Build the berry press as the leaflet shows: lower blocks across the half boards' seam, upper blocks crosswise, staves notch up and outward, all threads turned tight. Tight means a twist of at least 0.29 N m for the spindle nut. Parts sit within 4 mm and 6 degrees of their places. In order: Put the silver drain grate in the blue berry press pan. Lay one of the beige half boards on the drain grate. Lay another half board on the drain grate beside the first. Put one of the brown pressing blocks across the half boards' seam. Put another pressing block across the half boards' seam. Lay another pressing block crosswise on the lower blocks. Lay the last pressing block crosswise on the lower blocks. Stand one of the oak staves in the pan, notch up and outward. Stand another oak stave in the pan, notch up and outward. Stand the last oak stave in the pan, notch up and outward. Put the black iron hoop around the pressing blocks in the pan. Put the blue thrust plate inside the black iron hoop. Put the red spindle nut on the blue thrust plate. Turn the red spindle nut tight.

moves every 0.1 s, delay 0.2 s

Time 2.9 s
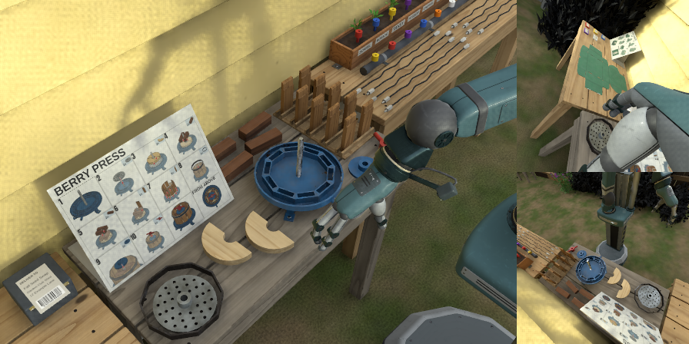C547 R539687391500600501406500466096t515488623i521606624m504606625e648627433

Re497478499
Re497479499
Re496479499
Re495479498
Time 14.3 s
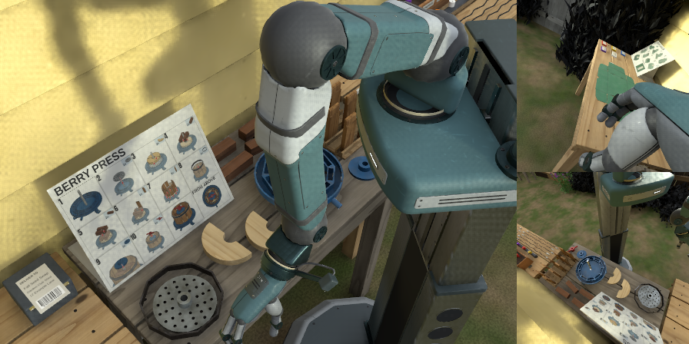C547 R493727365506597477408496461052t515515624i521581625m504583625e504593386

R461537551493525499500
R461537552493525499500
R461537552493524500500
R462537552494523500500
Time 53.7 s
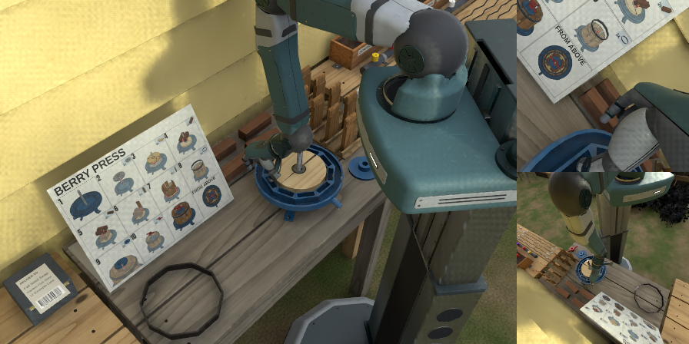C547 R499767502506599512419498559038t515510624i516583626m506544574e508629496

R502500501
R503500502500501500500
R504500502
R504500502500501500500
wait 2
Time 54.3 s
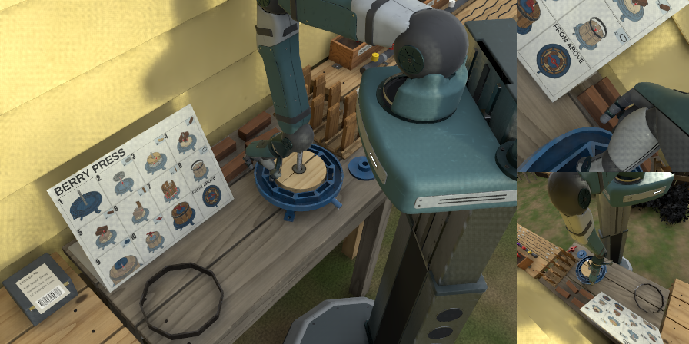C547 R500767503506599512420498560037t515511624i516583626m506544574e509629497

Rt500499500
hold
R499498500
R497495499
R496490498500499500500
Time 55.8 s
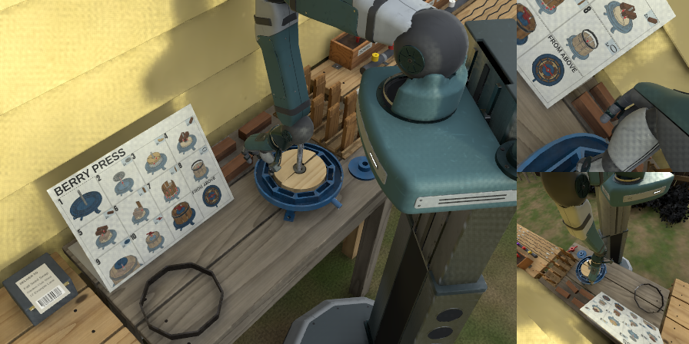C547 R499761503506599512419498559039t515509625i515584626m506544576e508622496

Rt500482498i505516498m498558540
Ri503510498m500552520
Rm501527503
Rm500511500
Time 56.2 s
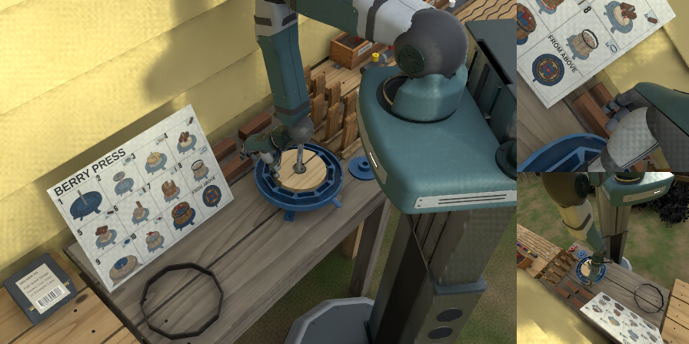C547 R499761503506599512419498559096t515489623i521606624m504600626e508622496

hold
Rm500503500
Rt500512501i500492501m500491499
R498500501t500516501i500488501m500488499
R495501503t500514500i501486500m500488500
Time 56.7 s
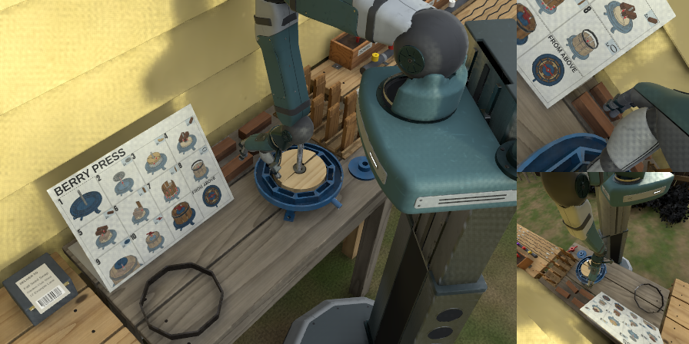C547 R499761503506599512419498559096t515491624i521603625m504604625e508622496

R491502505498501500500t500512500i501488500m500487501
R488504508497502500500t500507500i500488500m500487500
R483505511497502500500t500507500i500494500m500490500
R480506513496502499500i500495500
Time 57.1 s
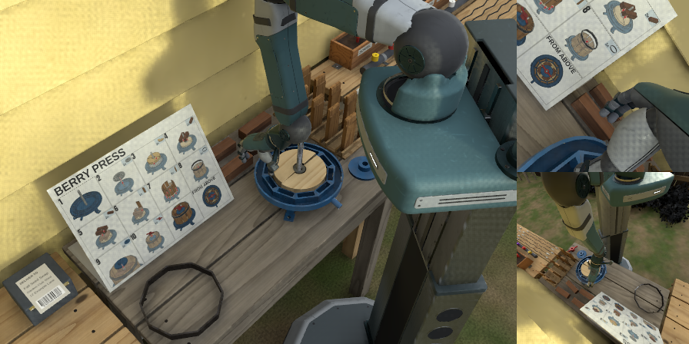C547 R496761504506599510420499560066t515507624i521588625m504588625e508622495

R477507515495502499500t500505500m500499500
R476509517495503499500t499500500m500499500
R476511517496503500500t499500500
R479511516496503500500
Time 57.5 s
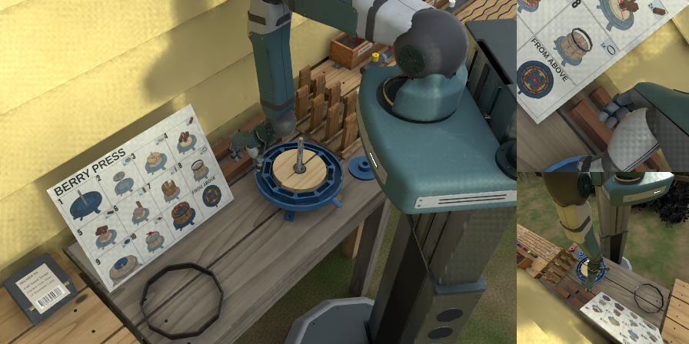C547 R488764510507600504422504562053t515513624i521581625m504581625e507623495

R483512513497503500500
R487512511498503500500t501500500
R489510509498502500500
R492509507499502500500
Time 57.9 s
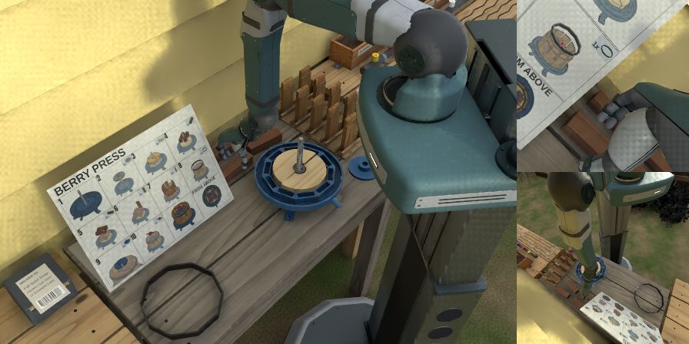C547 R479770516508600498425508566053t515513624i521581625m504581625e506628494

R494506505
R497504503499501500500
hold
hold
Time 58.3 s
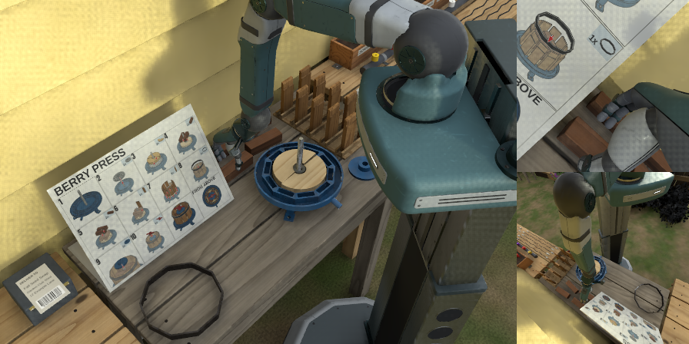C547 R476773518508600496426509567053t515513624i521581625m504581625e507631494

R500508501t500502500i500498500m500498500
R500517501t500505500i500495500m500495500
R501522500i500495500m500495500
R500519500t500504500i500495500m500495500
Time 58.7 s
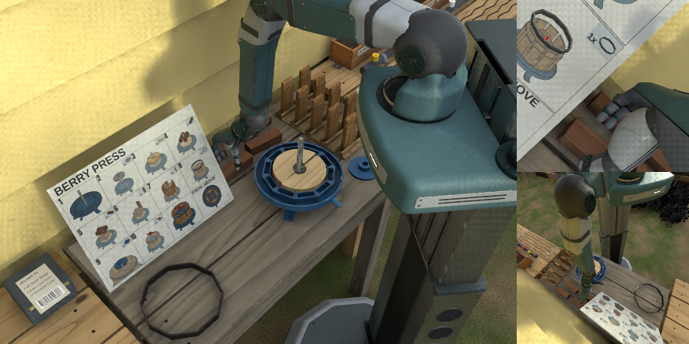C547 R476776519508600495426509567049t515515624i521579625m504578625e507635494

R500512500t500504500i500495500m500495500
Ri500495500m500495500
Rt499504500i500495500m500495500
Rt499504500i500495500m500495500
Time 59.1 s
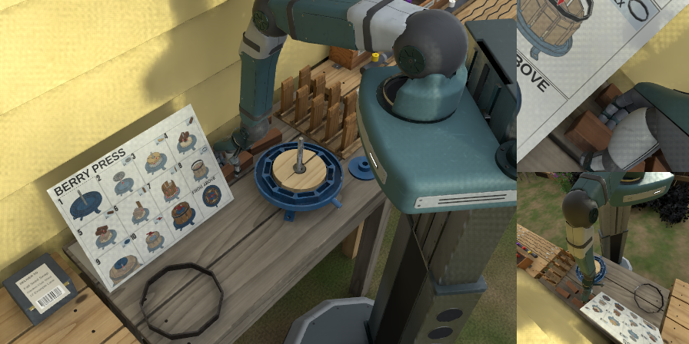C547 R476782519508600495426509567039t516519624i521573625m504573625e508640493

Rt500504500i500495500m500495500
Rt500501500i500499500m500499500
Rt501508499i500496499m500498499
Rt501516496i500492497m500496498
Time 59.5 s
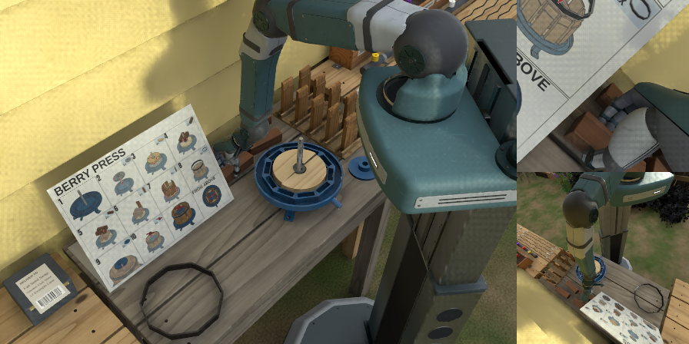C547 R476782519508600495426509567032t515522624i521568625m504569625e508640493

Rt502521495i499488497m500494498
Rt501519495m500494498
R500498500t501519495i499487496m500492497
R500492500i500487496
R501483500500499500500
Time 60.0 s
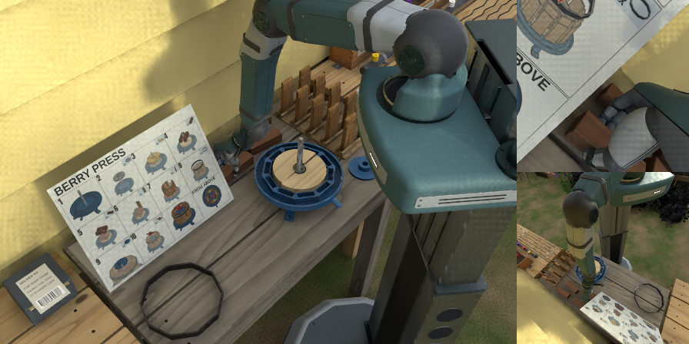C547 R476781519508600495426509567030t515523624i521568625m504568625e508640493

R506473496501495497500
R512467490501489492500
R518466485502481487500
R524469481503474483500
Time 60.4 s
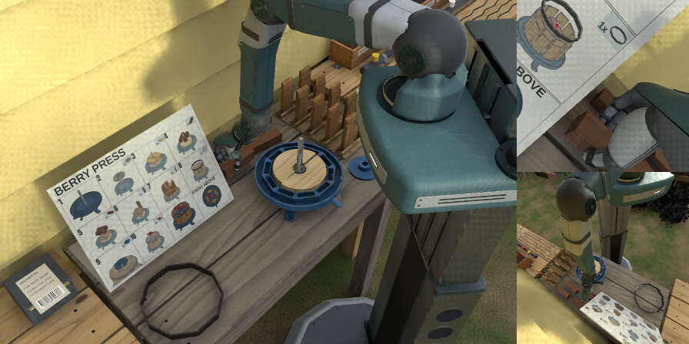C547 R480770516515599498420513559030t515523624i521568625m504568625e506629494

R528475480502469482500
R529481479501468481500
R530485479500467482500
R532487479500467484500
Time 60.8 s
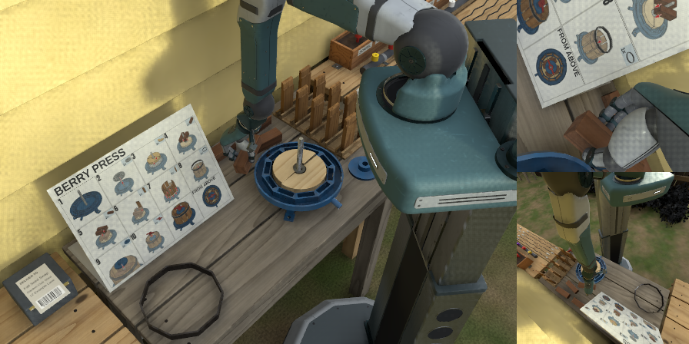C547 R492760508537592513408534522030t515523624i521568625m504568625e506615493

R533490479499467485500
R534492480498466485500
R535494481497466486500
R536496481496467487500
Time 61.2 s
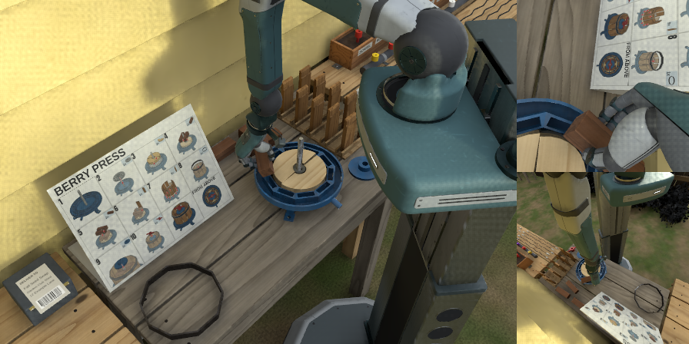C547 R504756501544584530415551483030t515523624i521568625m504568625e506608492

R533499483495470489500
R529501487495474492500
R522502491496481494500
R514502494497488497500
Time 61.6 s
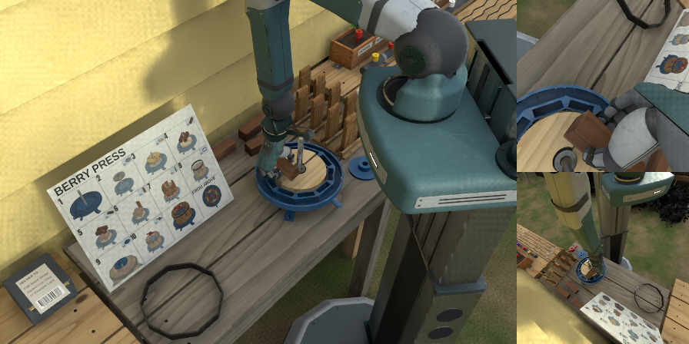C547 R517755495541580544439560448030t515523624i521568625m504568625e507608493

R507501497
hold
R500500500500500500500
hold
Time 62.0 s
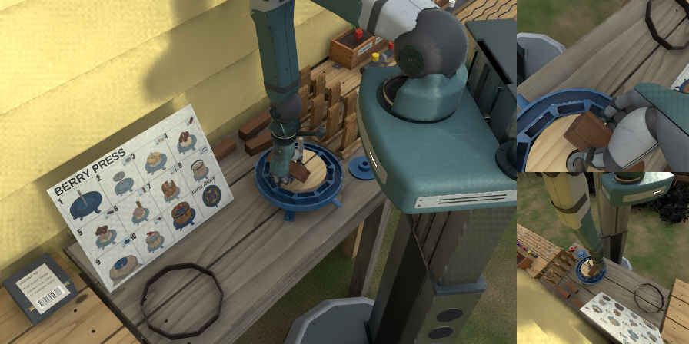C547 R521756493538580547447560440030t515523624i521568625m504568625e508609494

hold
R501503501501500501500
R503506502502500502500
R503508501502500502500
R501508501
R501507500
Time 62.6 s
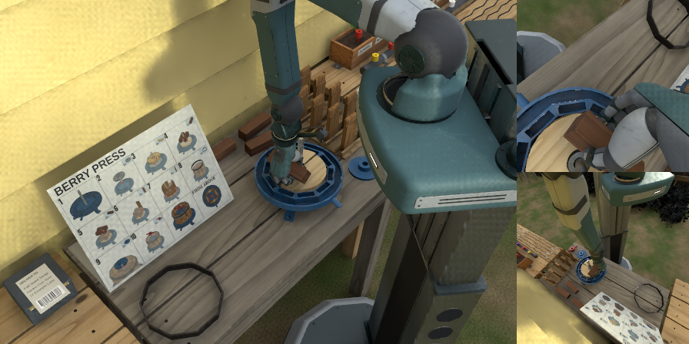C547 R522757494537580548446560441030t515523624i521568625m504568625e508611495

R500505500
hold
hold
hold
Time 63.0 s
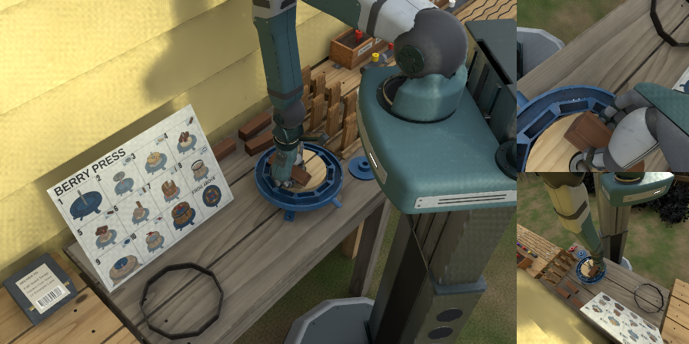C547 R522760494536580549446560441030t515523624i521568625m504568625e508613496

R501500501t501510498i499494499m500496499
R502500502500501500500t499500500i500499500m500499500
R503500503500502500500t500498500i500502500m500502500
R504500504500502500500t500496500i500504500m500504500
R504500504500502500500t500496500i500505500m500505500
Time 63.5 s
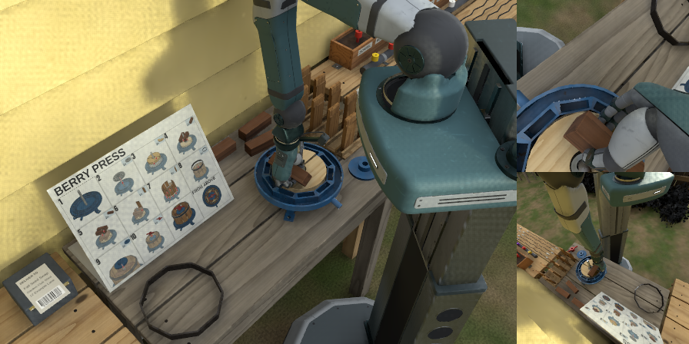C547 R523760495537580548445560442034t514520624i521569625m504570625e509613496

R503499504500502500500
R499493499500500500500
R495486493501497501500
R490479488501495501500t501501500i500501500m500501500
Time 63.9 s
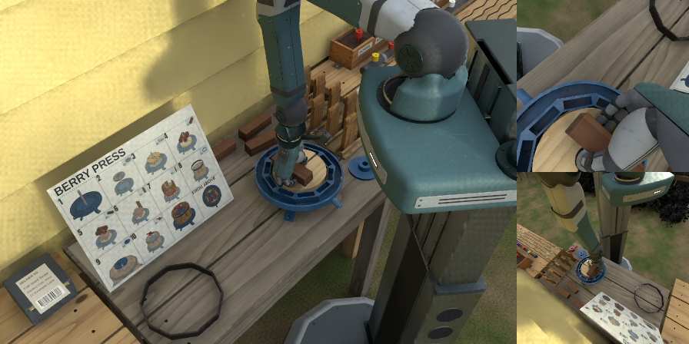C547 R524759496538580547444560443042t514517624i521574625m504574625e510612497

R485477488501496501500
R477483497502504503500i500501500
R471493509503514505500
R465502522503525509500
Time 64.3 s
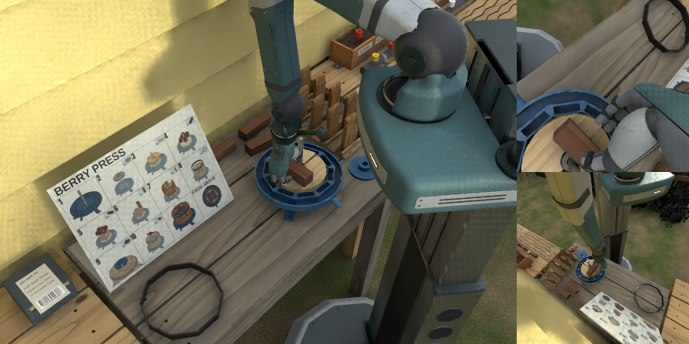C547 R517751492535579550444560443042t515518624i521575625m504575626e506604491

R462508529504531511500
R461513533503534513500
R461515534502534514500
R463516534502534515500
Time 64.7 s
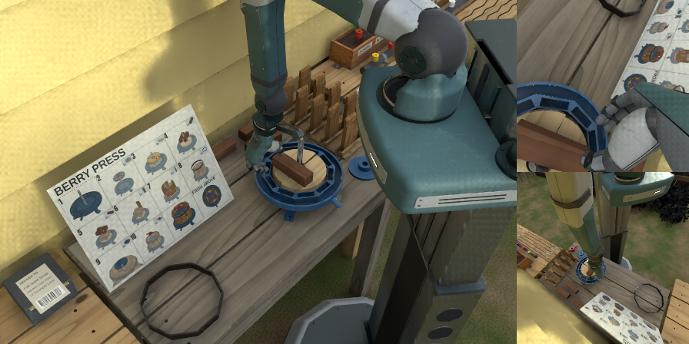C547 R502754503541583538418552474042t515518624i521575625m504575626e506606491

R464516534501533516500
R464517534500533517500
R463518533500532518500
R461519532499531520500
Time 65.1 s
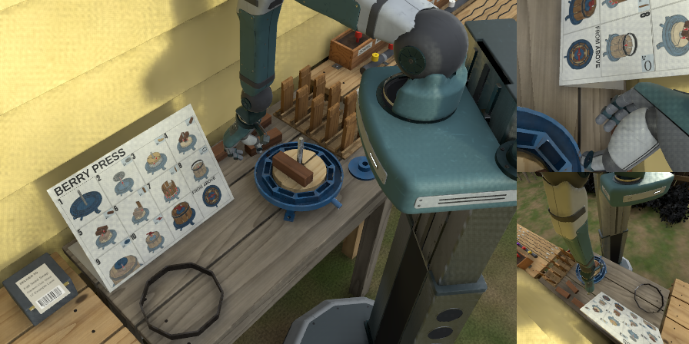C547 R487761517536591519407533518042t515518624i521575625m504575626e507616494

R461520530498530521500
R463519527498527520500
R469516523497522518500
R477511516498515513500
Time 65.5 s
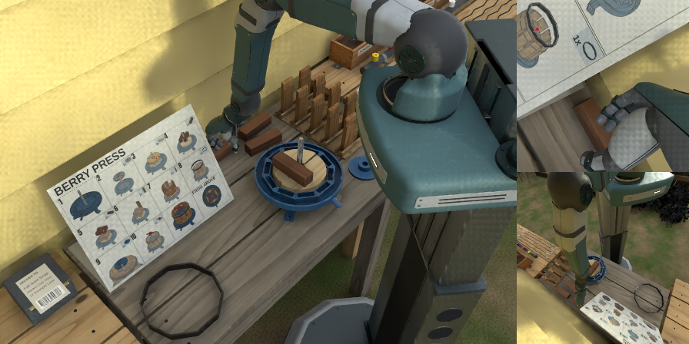C547 R471769529514599505418509556042t515518624i521575625m504575626e507630495

R486507510499509509500
R493504504500504505500
hold
R500500500500500500500
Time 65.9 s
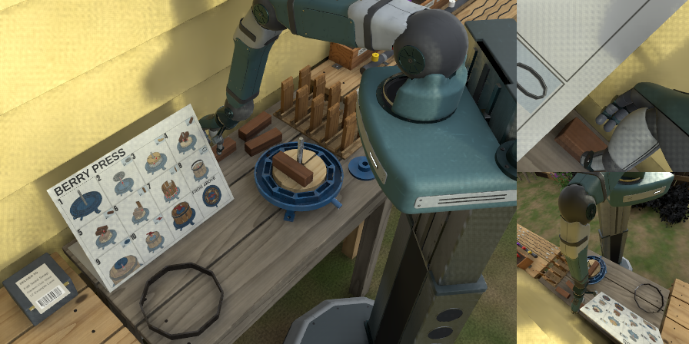C547 R463773534501600501427500569042t515518624i521575625m504575626e508637494

R501500500
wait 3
R500509500500501501500t500501500
R500517501499502501500
R500521501
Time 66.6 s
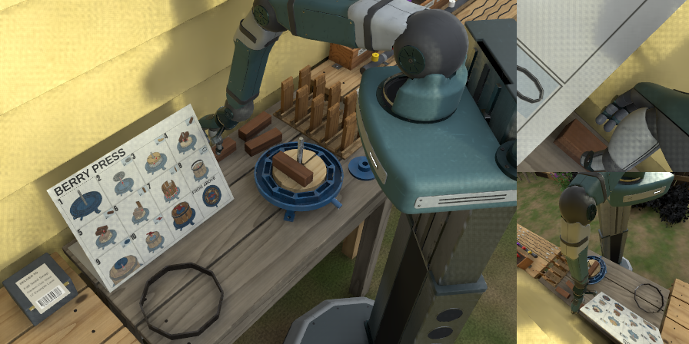C547 R463773534501600501427500569042t515518624i521575625m504575626e508639494

R500519500
R500513500
hold
hold
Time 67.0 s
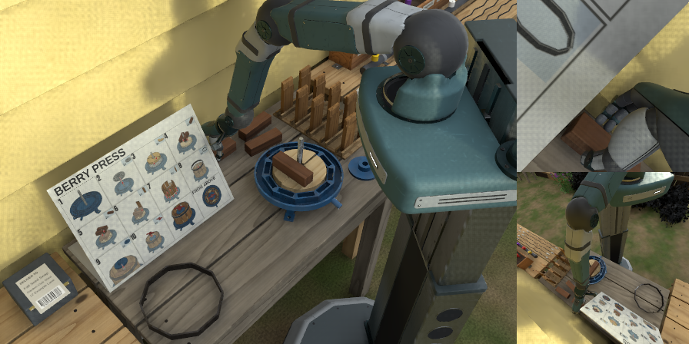C547 R463781534501600500429500570041t515519624i521575625m504575626e510647492

hold
Rt500505500i500495500m500494500
hold
Ri500495500m500494500
Rt500499500i500495500
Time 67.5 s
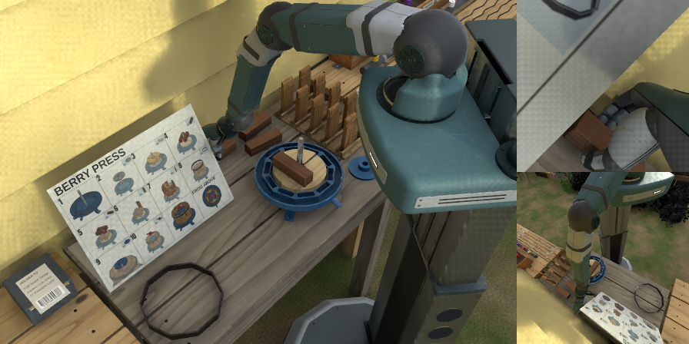C547 R463782534500600500429500570034t515522624i521571625m504571626e510648492

Rt500501500i500499500m500499500
Rt501509499i500496499m500497499
Rt501518496i499492498m501495498
Rt502521494i499489496m501493497
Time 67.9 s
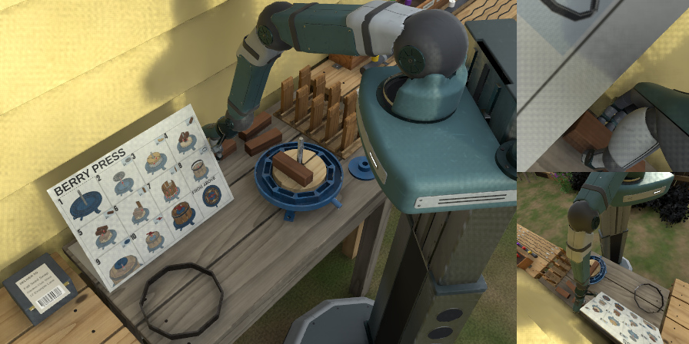C547 R463781534500600500429500570033t515521625i521569626m504569626e510648492

Rt501519495i499488497
Rt501520495i500487497m500492498
hold
hold
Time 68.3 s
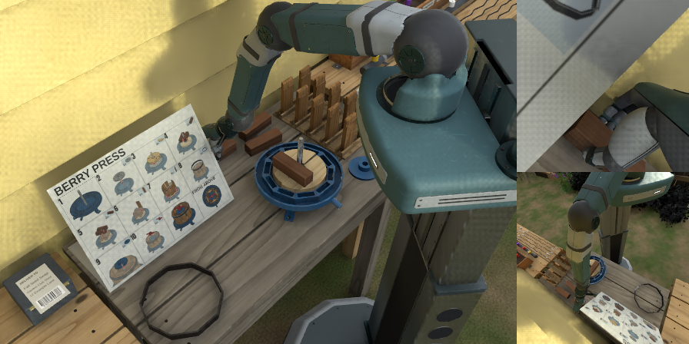C547 R463782534500600500429500570030t516524624i521569625m504569625e510648492

hold
R500491500
R501482499499501500500
R507471498496504500500
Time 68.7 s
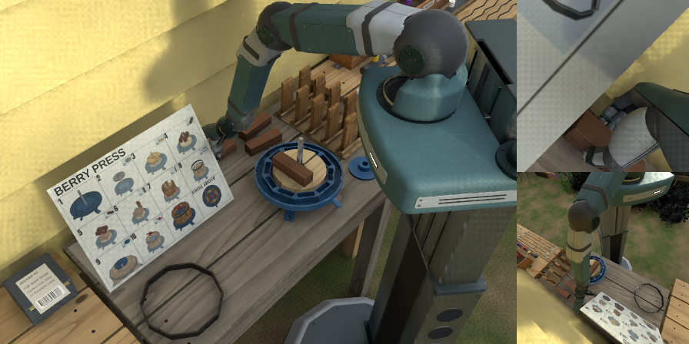C547 R463781534500600500429500570030t515524624i521568625m504569626e510646493

R517465496492509499500
R532463496487517499500
R547466496483524498500
R556471497481529497500
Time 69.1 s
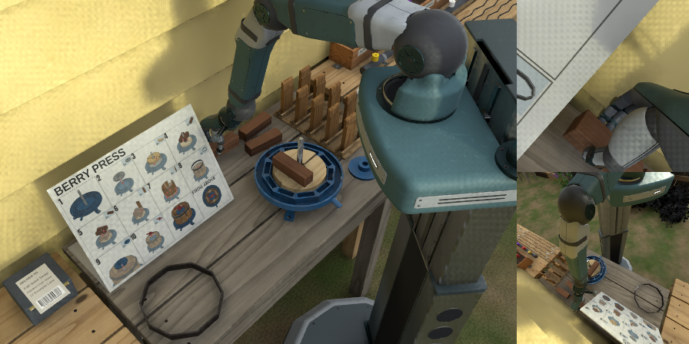C547 R470767532500599490439508578030t515524624i521568625m504569626e509629497

R559475497481531497500
R560480497482532497500
R560483497483533497500
R560488496484534497500
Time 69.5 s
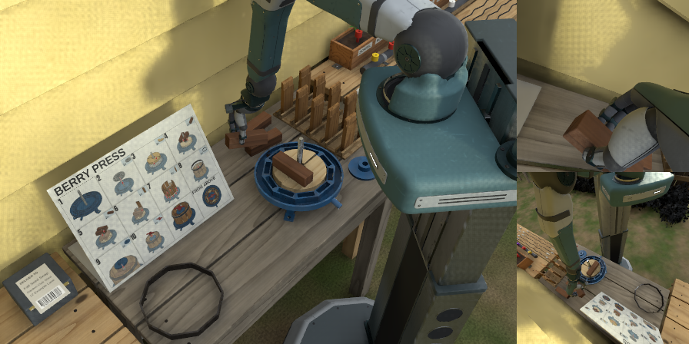C547 R492756529493594466476532592030t515524624i521568625m504569626e519613504

R559493495485534497500
R556499493486534497500
R553504491487534497500
R545506489489530498500
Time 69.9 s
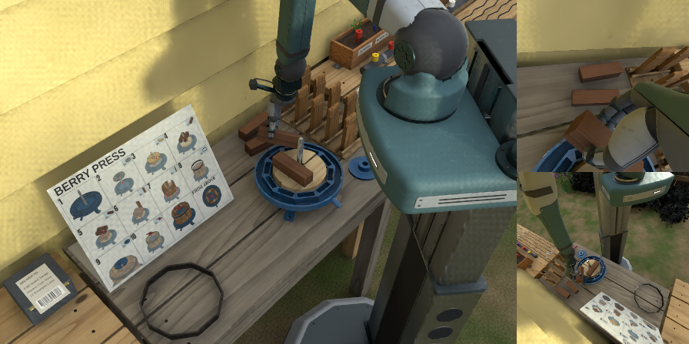C547 R515753526476585454521551583030t515524624i521568625m504569626e532607511

R536506487491525498500
R524505488493518498500
R515504491495512499500
R507502495498506499500
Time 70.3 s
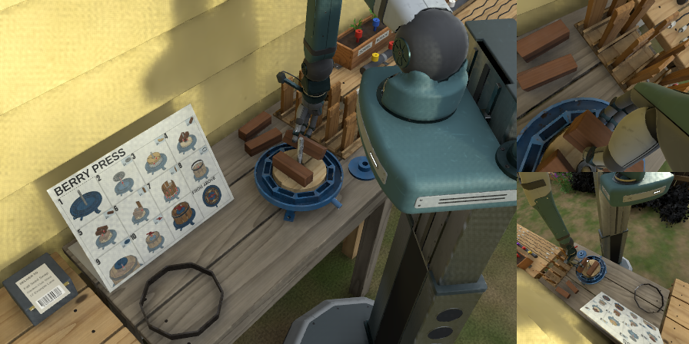C547 R529755522462581455549559564030t515524624i521568625m504569626e541608515

hold
hold
hold
R498505500498498499500
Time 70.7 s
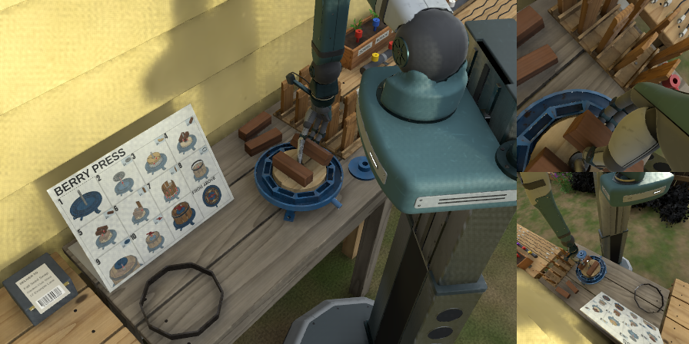C547 R531756521459580456554560559030t515524624i521568625m504569626e542609515

R496509499497497499500
R497510499497497499500
R499508500
R500505500500500500500
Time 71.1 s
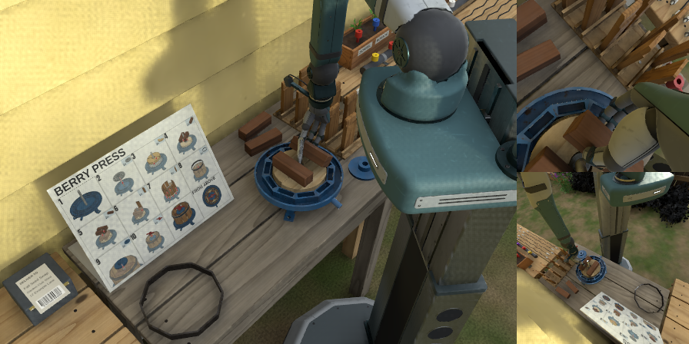C547 R530758520462579452553562559030t515524624i521568625m504569626e541612515

hold
R500500500
hold
Rt502515497i499490498m500493498
R499500499t501505499i500497499m500498499
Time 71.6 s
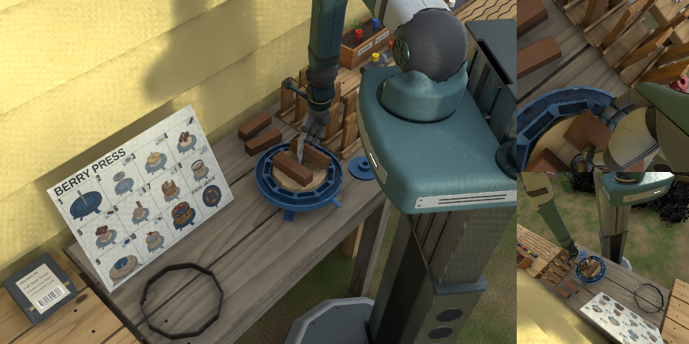C547 R530760520462579452553562559030t515524624i521568625m504569626e541613516

R498500498500499500500t500499500i500501500m500501500
R497500496t500497500i500503500m500503500
R496500496500499500500t500495500i500505500m500505500
R496500496500498500500t500495500i500506500m500507500
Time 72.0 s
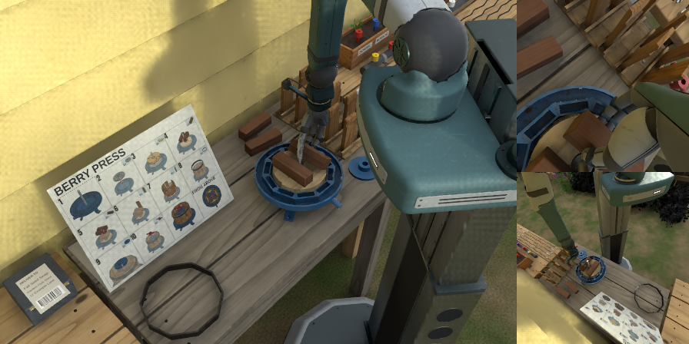C547 R529760519462579451552562559035t515521625i521571626m504571626e540613515

R496499496t500497500i500504500m500504500
R497498498500499500500m500501499
R499495501
R505486507500502500500t500501500
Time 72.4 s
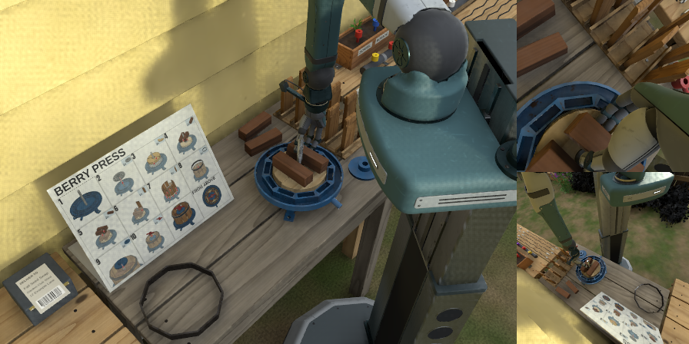C547 R528760518463579451551562560043t515517625i521576626m504576626e539613515

R510477514501503500500
R507478520503498501500
R498485524506490502500
R485497526511480503500
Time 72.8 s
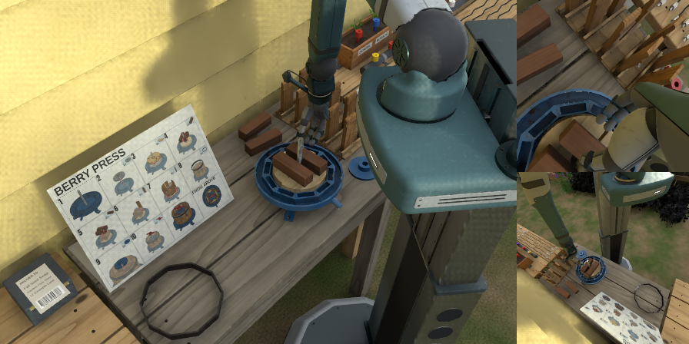C547 R530752523462579453551561561043t515518625i521576626m504576625e542606515

R475506528515472503500
R470512527517467502500
R469515526519466501500
R468516525520466500500
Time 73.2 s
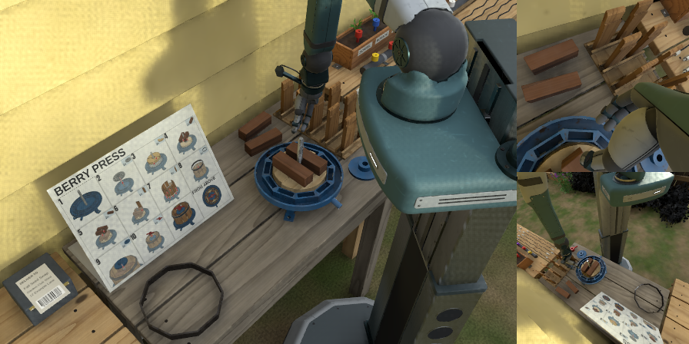C547 R521754536479588458516545588042t515518625i521576626m504576625e539608514

R467517524520467499500
R467518524521468498500
R466519523522468497500
R466519522523469496500
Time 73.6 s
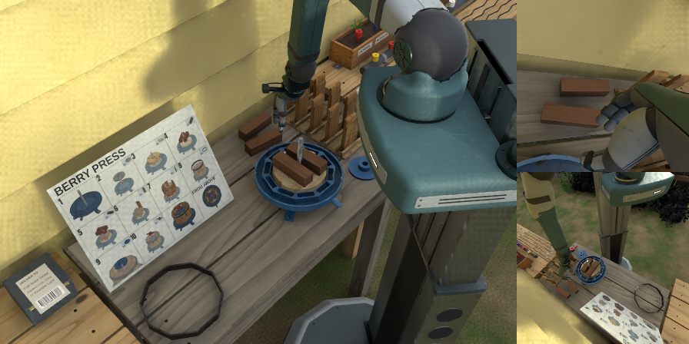C547 R510761546494597476478522595042t515518625i521576626m504576625e532619512

R467519522524470494500
R469519521524473494500
R471518519523476494500
R478514514518482495500
